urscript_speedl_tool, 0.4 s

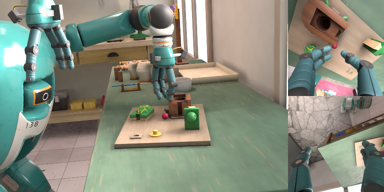R -215 102 769, 0 100 0, 28 0 96, 126, tips 0 -75 146, 12 74 147, -12 74 147. L 48 248 1055, 0 100 1, 43 1 -90, 24, tips 0 21 146, 12 -20 146, -12 -20 147. Base. Camera 1122, -2 23 97, 100 8 0

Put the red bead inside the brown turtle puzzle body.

speedl(in_tool([0.000, 0.000, 0.000, 0.00, 0.00, 0.00]), a=5) # right
rq_move(0) # right
set_thumb([0.000, 0.000, 0.000]) # right
set_index([0.000, 0.000, 0.000]) # right
set_middle([0.000, 0.000, 0.000]) # right
speedl(in_tool([-0.003, 0.000, 0.073, -0.01, -0.02, -0.88]), a=5) # left
rq_move(206) # left
set_thumb([0.000, 0.000, 0.000]) # left
set_index([0.000, 0.000, 0.000]) # left
set_middle([0.000, 0.000, 0.000]) # left
set_base([0.000, 0.000, 0.000])
